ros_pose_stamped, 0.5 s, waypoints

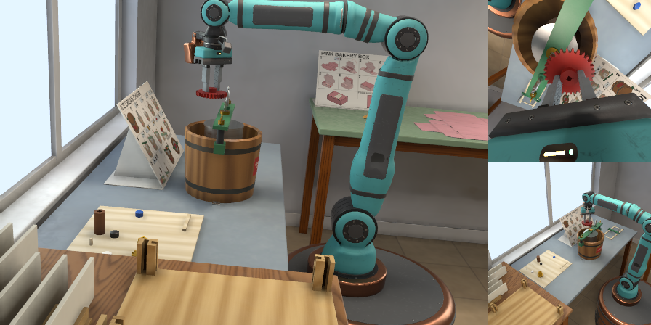R 548 45 333, 0 0 -100, 61 79 0, 31. Base. Camera 168 1664 645, 15 -94 -31, -98 -18 8
pose: {position: {x: 0.5481, y: 0.0447, z: 0.3328}, orientation: {x: 0.324, y: 0.946, z: 0.001, w: 0.002}}
gripper: {position: 0.0314}
base: {forward: 0.0000, left: 0.0000, turn_left: 0.000}

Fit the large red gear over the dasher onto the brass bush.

pose: {position: {x: 0.5030, y: 0.0388, z: 0.3259}, orientation: {x: 0.328, y: 0.945, z: 0.001, w: 0.003}}
gripper: {position: 0.0000}
